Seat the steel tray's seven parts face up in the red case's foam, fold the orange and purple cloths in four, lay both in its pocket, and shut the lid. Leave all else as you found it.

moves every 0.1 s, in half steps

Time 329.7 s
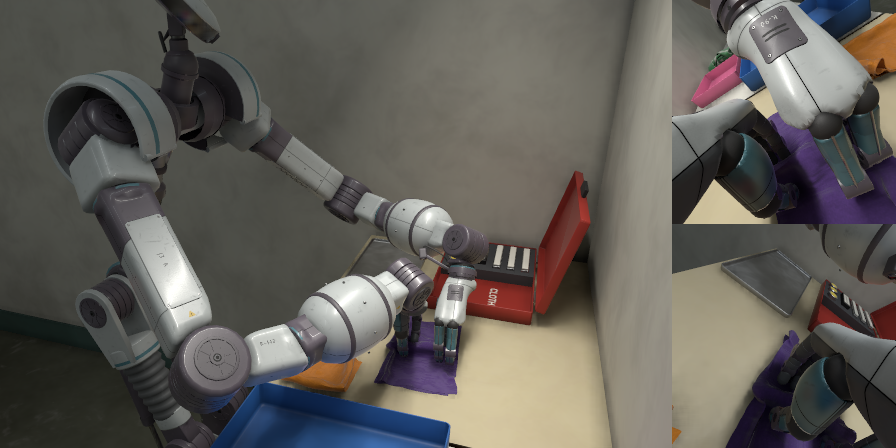C522 R541694539503600500530499595036t522531653i530586654m506589654e448641442 L561694533499600500526500597030t522466652i530417653m506413653e508643648

Rt500492501i500506501 Lt500494499i500504500m500503500
Rt500492501 Lt499501501m500502501
R499508498 L501508502t499505502i500499501
Ri500504500
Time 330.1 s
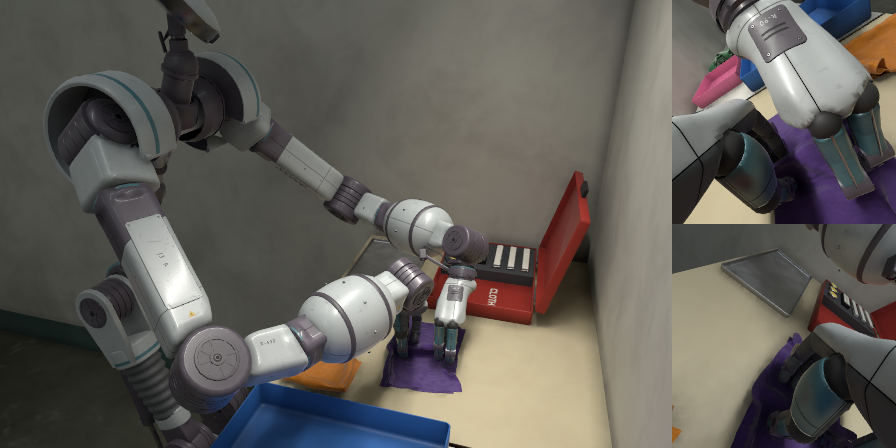C522 R541694539503600499530500595044t521525653i530589655m506589655e449640442 L561694533499600500526501597021t522461651i530421653m506417653e508643648

Rt500497500 Lm500501501
Lt500503501
Rt500501500i500501500 Lt500504501i500498501
Rt501508499i500496499m500498499 Lt500506501i500495501m500498501
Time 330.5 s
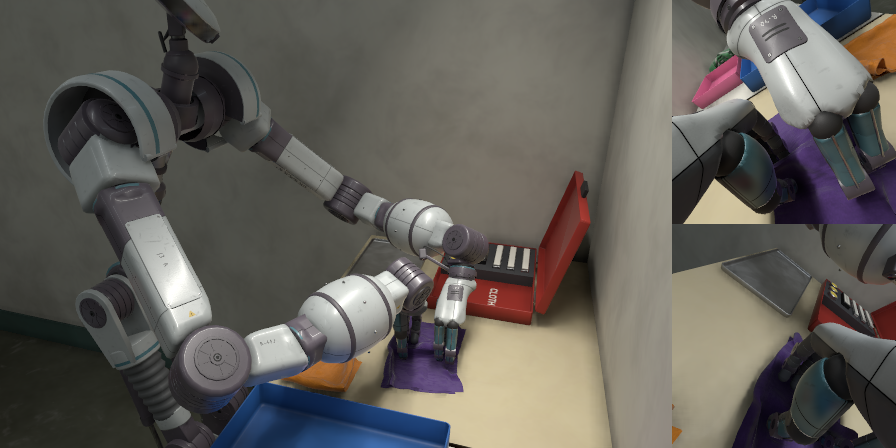C522 R541694539503600499530500595046t521524653i530591654m506589655e449640442 L561694533499600500526501597023t522463652i530421654m506418654e508643648

Rt501515498i500492499m500495499 Lt500509502i500492501m500495501
Rt502519496i500489498m500494498 Lt500509501
Rt501516497i500491499m500495499 Lt500508501i500493500m500495500
Rm500496499 L501510502t500508501i500495500m500496500
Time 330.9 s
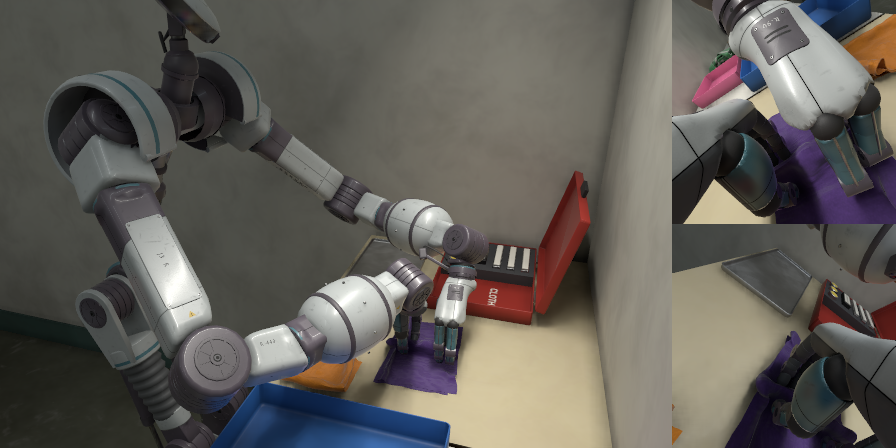C522 R541694539503600499530500595019t523542650i530581653m506583653e448641442 L561694533499600500526500597035t521469653i530414654m506413654e508643648

R501506497t500499501i500498501m500498501 L501508502t500507500i500495500m499496500
R501508497t499496502i500500501 Lt500507501
Rt499494502i500501501 Lt500506501
Rm500499501 Lt500502500
Lt501493499i500503500m501501500
